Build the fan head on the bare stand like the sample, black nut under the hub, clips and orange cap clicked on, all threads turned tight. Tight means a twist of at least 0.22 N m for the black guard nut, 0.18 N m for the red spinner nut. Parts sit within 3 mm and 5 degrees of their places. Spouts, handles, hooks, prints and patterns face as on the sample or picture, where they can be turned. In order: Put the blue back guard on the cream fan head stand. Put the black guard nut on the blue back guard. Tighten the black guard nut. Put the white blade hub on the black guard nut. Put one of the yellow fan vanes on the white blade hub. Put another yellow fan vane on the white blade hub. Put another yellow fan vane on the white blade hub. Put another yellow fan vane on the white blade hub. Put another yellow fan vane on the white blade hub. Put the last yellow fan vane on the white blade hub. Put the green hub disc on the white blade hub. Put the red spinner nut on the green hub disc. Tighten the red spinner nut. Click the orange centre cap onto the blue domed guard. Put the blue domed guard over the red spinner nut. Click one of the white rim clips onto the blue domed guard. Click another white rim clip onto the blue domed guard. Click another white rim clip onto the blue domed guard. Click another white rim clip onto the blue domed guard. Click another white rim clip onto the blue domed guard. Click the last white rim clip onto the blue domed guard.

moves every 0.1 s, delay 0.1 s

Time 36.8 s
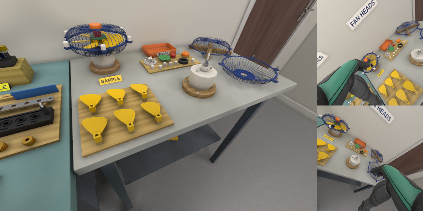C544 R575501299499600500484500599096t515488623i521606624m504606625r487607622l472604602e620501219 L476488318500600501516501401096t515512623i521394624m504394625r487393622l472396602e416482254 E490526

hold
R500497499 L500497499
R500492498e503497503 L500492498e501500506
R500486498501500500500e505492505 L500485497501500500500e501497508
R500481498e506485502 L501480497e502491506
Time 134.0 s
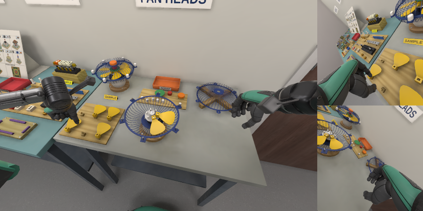C546 R565584318500600500481500598030t515524625i521569626m504570626r488570622l473572609e625543229 L408605335499600496588499452011t515472624i516434625m506457574r490460566l478461560e375534264 E513542

L468519501499475501500
L480514500499485501500
L491507500499493501500
hold
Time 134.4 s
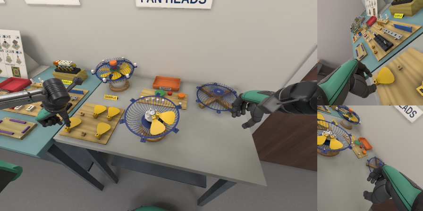C546 R565584318500600500481500598030t515524625i521569626m504570626r488570622l473572609e625543229 L398611336499600495597499476011t515472624i516434625m506457574r490460566l478461560e375535266 E513542

hold
L500500500500500500500
L500501500
L501507500
L501513500
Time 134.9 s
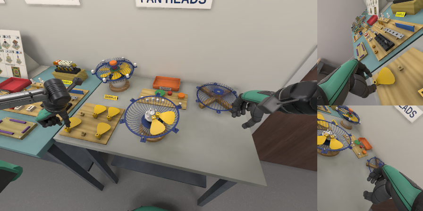C546 R565584318500600500481500598030t515524625i521569626m504570626r488570622l473572609e625543229 L398612336499600495597500477011t515472624i516434625m506457574r490460566l478461560e376536266 E513542

L500514500
L500512500
L500507500
hold
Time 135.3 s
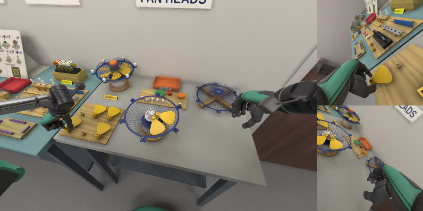C546 R565584318500600500481500598030t515524625i521569626m504570626r488570622l473572609e625543229 L398617336499600494597499477011t515472624i516434625m506457574r490460566l478461560e376538268 E513542

hold
Lt500497500i500502500
Lt500495500i500504500
Lt500495500
Lt500495500i500504500
Lt500495500i500504500
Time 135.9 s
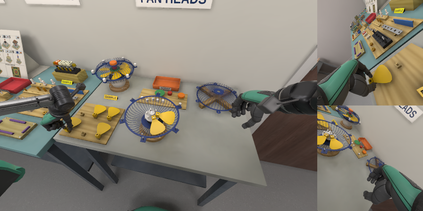C546 R565584318500600500481500598030t515524625i521569626m504570626r488570622l473572609e625543229 L398618336499600495597499477006t515468625i516437625m506457574r490460566l478461560e376538268 E513542

Lt499495500i500504500
Lt500499500i500501500
Lt501493497i501507498r500500499l501500499
Lt501486495i502513495m500500497r500500497l501500497
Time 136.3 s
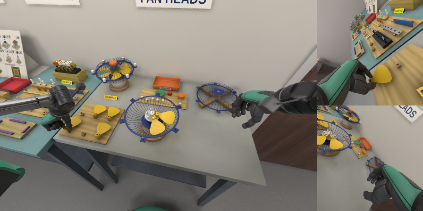C546 R565584318500600500481500598030t515524625i521569626m504570626r488570622l473572609e625543229 L398617336499600495597499477002t515466625i515439626m506457574r490460566l478461560e376538268 E513542

Lt502482493i503516493
Li503515494m500500497r500500497l501500497
Li503515495m500500497r500500497
Lm500500497l501499498
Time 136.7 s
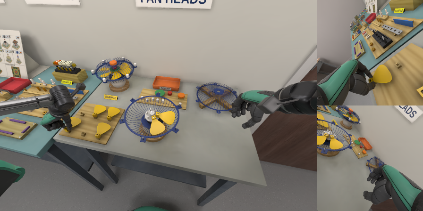C546 R565584318500600500481500598030t515524625i521569626m504570626r488570622l473572609e625543229 L398618336499600495597499477000t515464624i516441625m506457571r490460563l479461556e376538268 E513542

Li502516494m500500497r500500497l500500498
hold
L500498500m500500497r500499497l500500498
L500492500
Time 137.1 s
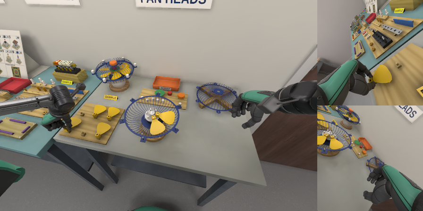C546 R565584318500600500481500598030t515524625i521569626m504570626r488570622l473572609e625543229 L398617336499600495597499477000t515464624i516441625m507457567r490460559l479461554e376538268 E513542

L501484500500501500500m500500497r500499498l500499498
L506476499500507500500
L513470498500515500500
L523467499500526499500m500499499r500499499l500499499
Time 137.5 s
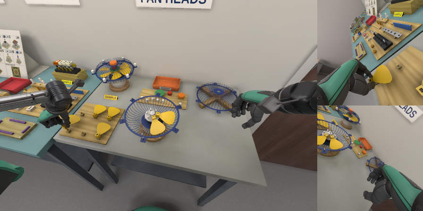C546 R565584318500600500481500598030t515524625i521569626m504570626r488570622l473572609e625543229 L399611335499600495596500473000t515464624i516441625m507457564r490459557l478460552e375536266 E513542

L532468499500536499500
L536472499500542499500
L536477499500543499500m500499499r499498499l500499500
L536481498500543498500
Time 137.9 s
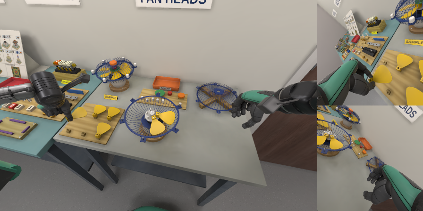C546 R565584318500600500481500598030t515524625i521569626m504570626r488570622l473572609e625543229 L413596335497600496566499425001t515464624i516441625m507456563r490458556l478459551e373528256 E513542

L536483499500543498500
L537485499500542498500e499495487
L537486499499542498500
L537487499499543499500
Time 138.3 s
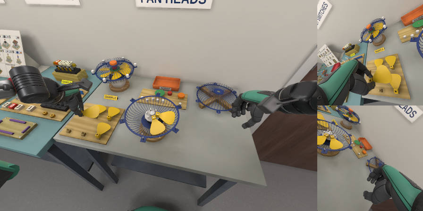C546 R565584318500600500481500598030t515524625i521569626m504570626r488570622l473572609e625543229 L429589334496600498508498400001t515464624i516441625m507455562r490457556l478458551e373525251 E513542

L536488500499543499500
L536490500499543498500
L536491499499543498500
L537492499499543499500
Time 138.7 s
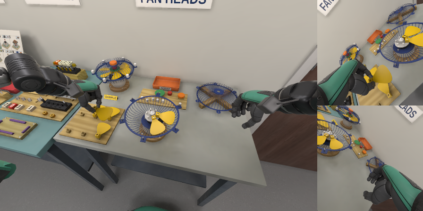C546 R565584318500600500481500598030t515524625i521569626m504570626r488570622l473572609e625543229 L443585334495600500453497412001t515464624i516441625m507455562r490457556l478458551e373526254 E513542

L537493500498543499500
L537495500498543499500
L537496500499543500500
L536497499499543500500e523521547
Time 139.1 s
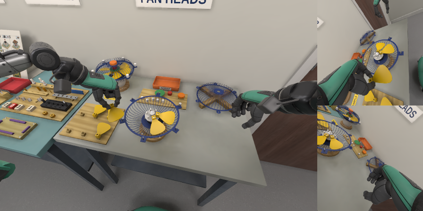C546 R565584318500600500481500598030t515524625i521569626m504570626r488570622l473572609e625543229 L459582333495600501409496458001t515464624i516441625m507455562r490457556l478458551e376534269 E513542

L536498499499543500500e530521548
L536502499500542501500e536521547
L536506498500542501500e541519544
L533512498500539501500e543516539
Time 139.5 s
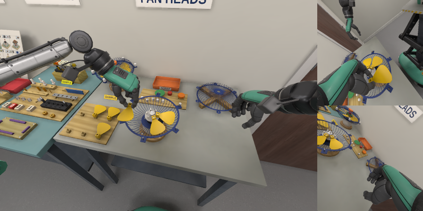C546 R565584318500600500481500598030t515524625i521569626m504570626r488570622l473572609e625543229 L475582333495600503402495521001t515464624i516441625m507455562r490457556l478458551e389544289 E513542

L529516499500534500500t503484495e539514530
L519519500500522500500e527511518
L510517500500511500500e514507508
L503511499500504500500
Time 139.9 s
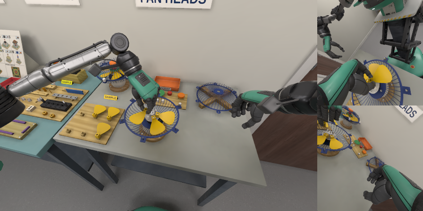C546 R565584318500600500481500598030t515524625i521569626m504570626r488570622l473572609e624543229 L487588333496600505424494565001t516464624i516441625m507455562r490457556l478458551e405550302 E513542

L500503499501501500500
hold
hold
hold
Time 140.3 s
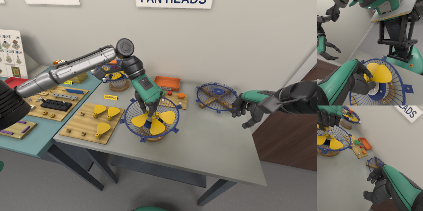C546 R565583318500600500481500598030t515524625i521569626m504570626r488570622l473572609e625543229 L488591332496600505427493568001t516464624i516441625m507455562r490457556l478458551e407551303 E513542

L500502500499500500500
L500504500498500500500
L500506500498500500500
L500506500
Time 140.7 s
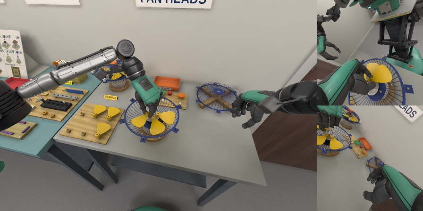C546 R565584318500600500481500598030t515524625i521569626m504570626r488570622l473572609e625543229 L488592332496600504427495568001t516464624i516441625m507455562r490457556l478458551e407551303 E513542

L499505500
L499505500
L500506500
L500506500
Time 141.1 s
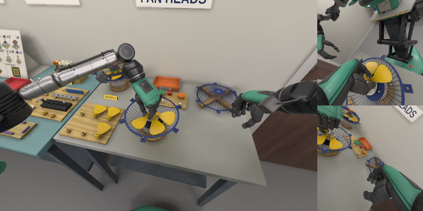C546 R565584318500600500481500598030t515524625i521569626m504570626r488570622l473572609e625543229 L488595332496600503427495568001t516464624i516441625m507455562r490457556l478458551e407552303 E513542

L500505500500501500500
hold
hold
hold
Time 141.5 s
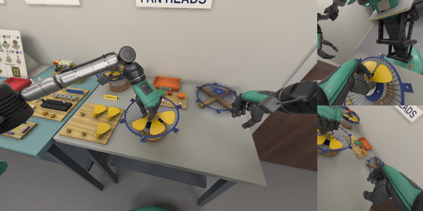C546 R565584318500600500481500598030t515524625i521569626m504570626r488570622l473572609e625543229 L488596333496600503427495568001t516464624i516441625m507455562r490457556l478458551e407553303 E513542

Lt501491497i501508497
Lt501500500i500501500
Lt500501500i500499500
L499499500t500502500i500499500
Lt500502500i500498500
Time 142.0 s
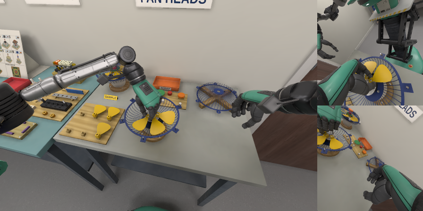C546 R565584318500600500481500598030t515524625i521569626m504570626r488570622l473572609e625543229 L488596332496600503427495568004t517466625i516439625m507455562r490457556l478458551e407553303 E513542

L499498499t500502500i500498500
L499497499t499505500i499495500m500501504r500502504l501502502
L499496499i499497500r500501503l500501503
Lm500501508r500502507l501502505
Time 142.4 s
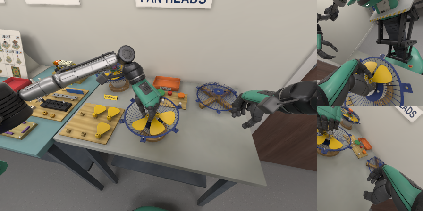C546 R565584318500600500481500598030t515524625i521569626m504570626r488570622l473572609e625543229 L487596332496600503427495568008t516469625i516436625m507455563r490457557l478458551e407553303 E513542

Lm500500505r500500504
Lm500500504r500500504
Lm500500502r500500502l500500502
L500498500m499500502r500500502
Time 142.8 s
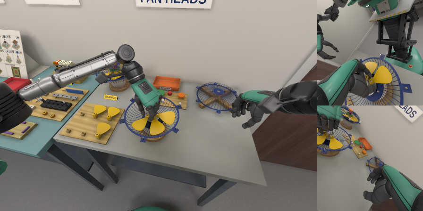C546 R565584318500600500481500598030t515524625i521569626m504570626r488570622l473572609e625543229 L487595332496600503427495568011t516472625i515434625m507456570r490459563l479460556e407553302 E513542

L500490500t499500500m499500502r500500502l500500502
L498482500500499500500m500500502
L488474499500496500500m500500502r500501501l501500501
L476470498499493500500l501500501
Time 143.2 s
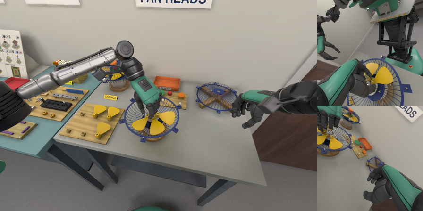C546 R565584318500600500481500598030t515524625i521569626m504570626r488570622l473572609e625543229 L487591332496600503427495568011t515472625i515434625m506456573r490459565l478461559e406551303 E513542

L461479496498489500500r500501501
L451491495498486500500
L447503494498485499500
L447512495498485499500
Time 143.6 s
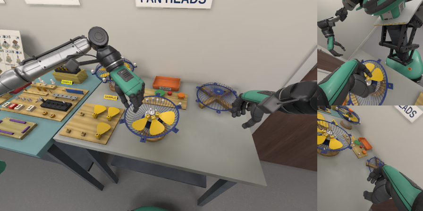C546 R565584318500600500481500598030t515524625i521569626m504570626r488570622l473572609e624543229 L471582331496600501417496556011t515472625i515434625m506456574r490460566l479461559e393547294 E513542

L449519495497486500500
L452524495498486500500
L456531496498487500500
L460535496498489499500
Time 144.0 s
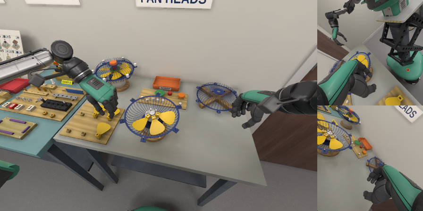C546 R565584318500600500481500598030t515524625i521569626m504570626r488570622l473572609e625543229 L449590329497600497407499536011t515472625i515434625m506456574r490460566l479461559e380540276 E513542

L469536497499492499500
L479535498500494500500
L489528499
L496519500500499500500
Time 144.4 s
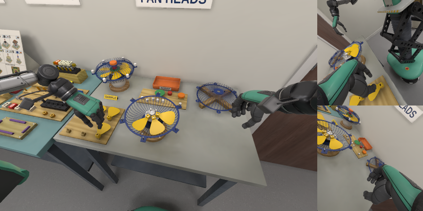C546 R565584318500600500481500598030t515524625i521569626m504570626r488570622l473572609e625543229 L435607327499600495403500523011t515472625i515434625m506456574r490460566l479461559e376537268 E513542

L499510500
hold
hold
hold
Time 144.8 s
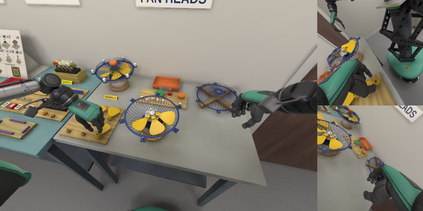C546 R565584318500600500481500598030t515524625i521569626m504570626r488570622l473572609e625543229 L434611327499600495403501522011t515472625i515434625m506456574r490460566l479461559e376538268 E513542

L500507500500499501500
L500514500
L501515499
L500511499
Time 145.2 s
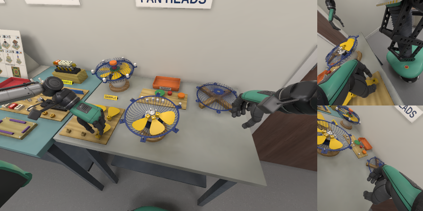C546 R565584318500600500481500598030t515524625i521569626m504570626r488570622l473572609e625543229 L434615327498600495402500522011t515472625i515434625m506456574r490460566l479461559e377539269 E513542

L500506500
hold
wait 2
Lt500494500i500505500
hold
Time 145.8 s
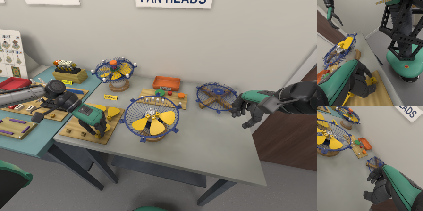C546 R565584318500600500481500598030t515524625i521569626m504570626r488570622l473572609e625543229 L434617327498600495402500522011t515472625i515434625m506456574r490460566l479461559e377540270 E513542

Lt500494500i500506500
Lt500495500i501506500
Lt500499500i501506500
Lt501493498i501506498r500500499
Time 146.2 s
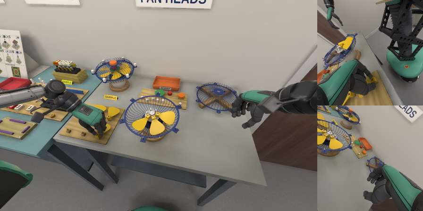C546 R565584318500600500481500598030t515524625i521569626m504570626r488570622l473572609e625543229 L434617327499600495402500522003t515466625i515440626m506456574r490460566l479461559e377540270 E513542

Lt502486495i502512495m500500497r500500497l500500497
Lt502481493i503516493
Lm500500497r500500497l501500497
Lt502482494i503517494m500500497r500500497l501499498
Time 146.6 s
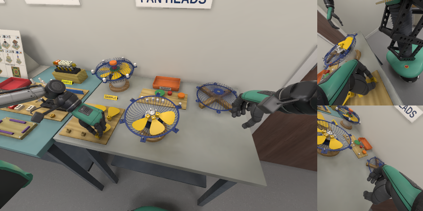C546 R565584318500600500481500598030t515524625i521569626m504570626r488570622l473572609e625543229 L434617327498600495402500522001t515465624i516441626m506456572r490460564l479461557e377540270 E513542

Li502518493m500500497l501499498
Lm500500497r500500497l500500498
Lm500500497l500500498
L500496500m500500497r500499497l500500498
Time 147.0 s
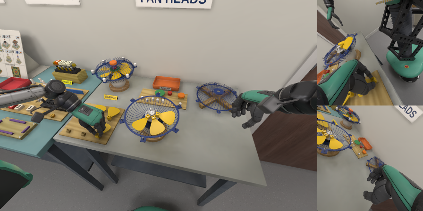C546 R565584318500600500481500598030t515524625i521569626m504570626r488570622l473572609e625543229 L434617327498600495402500522001t515465624i516441625m506456568r490460561l479460555e377540270 E513542

L500488500
L501478500500499500500m500500497r500499498l500499498
L503470501500496500500
L511462503501490500500
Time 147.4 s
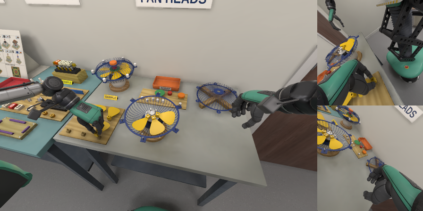C546 R565584318500600500481500598030t515524625i521569626m504570626r488570622l473572609e625543229 L435610327499600495402500520001t515465624i516441625m506456564r490459557l478459552e376537268 E513542

L522456504501481499500m500499499r500499499l500499499
L532456507502472499500
L540464508502465499500
L543474509502463499500r499499499
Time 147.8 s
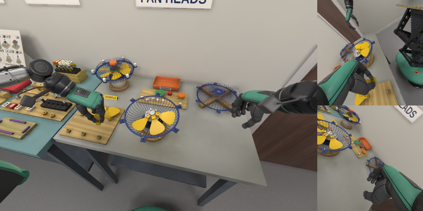C546 R565584318500600500481500598030t515524625i521569626m504570626r488570622l473572609e625543229 L443594329500600497400500494001t515465624i516441625m506455563r490458556l478458551e375532264 E513542

L542483509502465499500
L540488508503466499500
L539493508503467500500
L539497508503467500500e513524533
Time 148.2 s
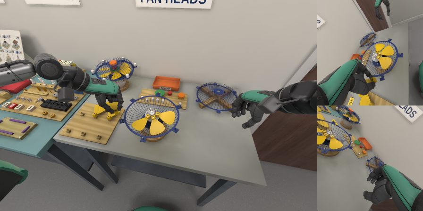C546 R565584318500600500481500598030t515524625i521569626m504570626r488570622l473572609e625543229 L463585333502600501420502440001t515465624i516441625m506455563r490458556l478458551e377536269 E513542

L539500509503466501500e524528545
L540504510503466501500
L537509509503468501500
L526512507502477501500
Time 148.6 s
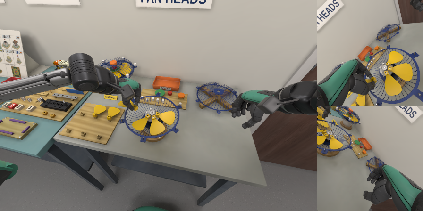C546 R565583318500600500481500598030t515524625i521569626m504570626r488570622l473572609e625543229 L478586336501600504453504412001t515465624i516441625m506455563r489457556l478458551e385545284 E513542

L515513503501487501500
L506509500501494501500
hold
hold
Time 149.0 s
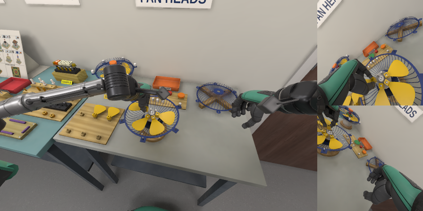C546 R565584318500600500481500598030t515524625i521569626m504570626r488570622l473572609e625543229 L486590338499600506475506403001t515465624i516441625m506455563r489457556l478458551e396554294 E513542

L500500500
L500501500
L500503499502500500500
L499505498504499500500
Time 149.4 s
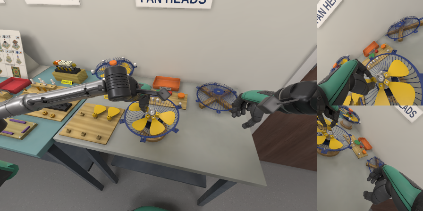C546 R565584318500600500481500598030t515524625i521569626m504570626r488570622l473572609e624543229 L486590338499600507475506403001t515465624i516441625m506455563r489457556l478458551e396554294 E513542

L499505499
L500505500
L500506500500499500500
L500506500500497499500
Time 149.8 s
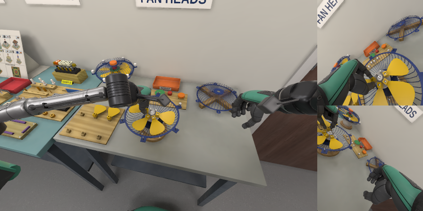C546 R565584318500600500481500598030t515524625i521569626m504570626r488570622l473572609e625543229 L486593338499599510476509403001t515465624i516441625m506455563r489457556l478458551e396555293 E513542

L500505499500495499500
L500505499500495500500
L499505499500494500500
L499504499500495500500
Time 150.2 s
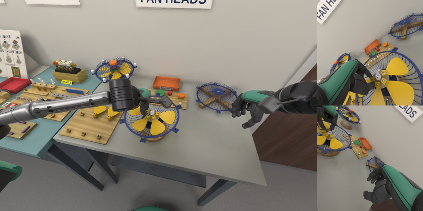C546 R565584318500600500481500598030t515524625i521569626m504570626r488570622l473572609e625543229 L486595338499600510483510402001t515465624i516441625m506455563r489457556l478458551e397557293 E513542

hold
hold
Lt502488496i502512496
Lt501496499i501504499
L499500500t500501500i500499500
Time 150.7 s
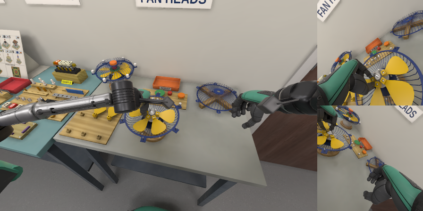C546 R565584318500600500481500598030t515524625i521569626m504570626r488570622l473572609e625543229 L485596338499600510486510401002t515465624i516441626m506455563r489457556l478458551e398557294 E513542

Lt500501500i500499500
L499499500t500502500i499499500
L499498501t500502500i499498500
L499497501t500507500i499494500m500500502r500501502l500501501
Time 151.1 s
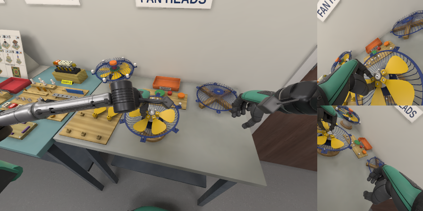C546 R565584318500600500481500598030t515524625i521569626m504570626r488570622l473572609e625543229 L485596338499600510486509401005t515467625i515439626m506455563r489457556l478458551e397557294 E513542

L499496500t500505500m500502504r500501504l500502504
Li500497500m500503505l501502506
Lm500501506r500501506l501501504
hold
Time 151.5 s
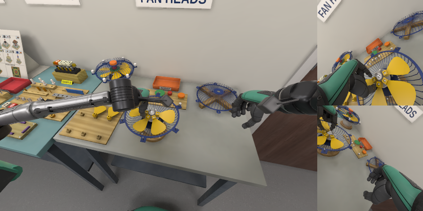C546 R565584318500600500481500598030t515524625i521569626m504570626r488570622l473572609e625543229 L485595338499600510486510401011t515472625i515434626m506458569r490459561l478460556e397557293 E513542

Lm500499504r500501505l500500502
L499498500r500500502
L499491500500501500500m500500502r500500502
L495484501500503500500m500500502l501500501
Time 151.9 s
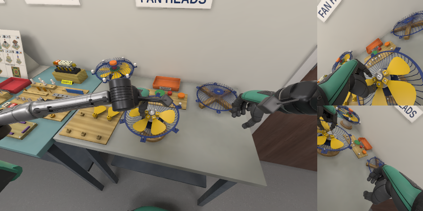C546 R565584318500600500481500598030t515524625i521569626m504570626r488570622l473572609e625543229 L484594338499600510486510401012t515472625i515434626m507457572r490460565l478460558e397557293 E513542

L481483505499514500500l501500501
L466487509497526499500
L457495511497531499500l500501501
L456501511498532498500
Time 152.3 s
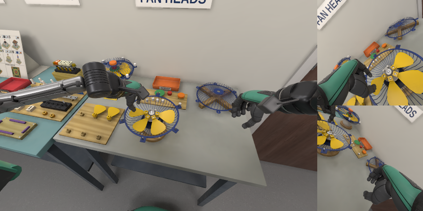C546 R565584318500600500481500598030t515524625i521569626m504570626r488570622l473572609e624543229 L475588340501600507461507408012t515472625i515434626m507457574r490460566l479460559e387548285 E513542

L457505512498532498500
L459508513498530499500
L460510514498529499500
L459513513498530500500
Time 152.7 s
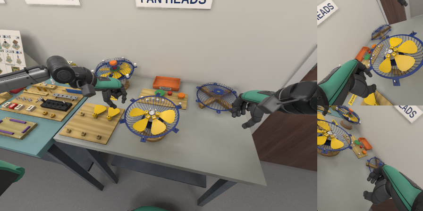C546 R565584318500600500481500598030t515524625i521569626m504570626r488570622l473572609e625543229 L457591346504600503424505435012t515472625i515434626m507457574r490460566l478461559e377537270 E513542

L458515512498532500500
L457517512498534500500
L455521513498536501500
L456524513498535502500
